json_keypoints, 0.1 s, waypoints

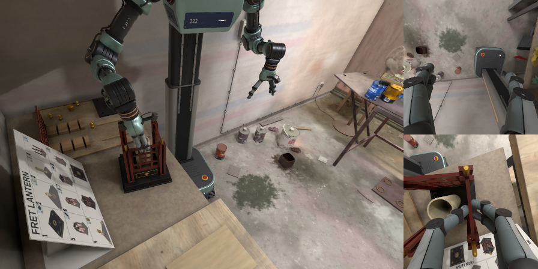R 452 -386 1061, 9 23 -97, 99 -13 6, 1, tips 0 -10 145, 12 7 147, -12 8 146. L 270 286 1055, 0 0 -100, 0 -100 0, 126, tips 0 75 145, 12 -74 147, -12 -74 147. Base. Camera 1039 -511 1669, -64 39 -67, 43 90 11
{"right": {"points": [441.2, -414.3, 1176.8, 441.6, -385.1, 1059.9, 462.2, -387.7, 1061.2], "thumb": [0.0, -10.2, 145.2], "index": [11.5, 7.3, 147.1], "middle": [-11.5, 8.2, 146.3]}, "left": {"points": [269.8, 285.9, 1175.4, 269.4, 213.0, 1055.4, 269.7, 359.1, 1055.5], "thumb": [0.0, 75.1, 145.4], "index": [11.5, -74.1, 146.5], "middle": [-11.5, -74.1, 146.5]}, "base": [0.0, 0.0, 0.000]}

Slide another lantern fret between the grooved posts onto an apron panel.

{"right": {"points": [441.0, -414.4, 1174.9, 441.8, -385.4, 1058.1, 461.6, -388.0, 1059.3], "thumb": [0.0, 2.1, 140.0], "index": [11.5, -4.5, 142.0], "middle": [-11.5, -1.5, 141.7]}, "left": {"points": [269.4, 287.0, 1175.4, 269.6, 213.4, 1055.7, 269.3, 359.5, 1055.1]}, "base": [-0.1, 0.1, 0.001]}
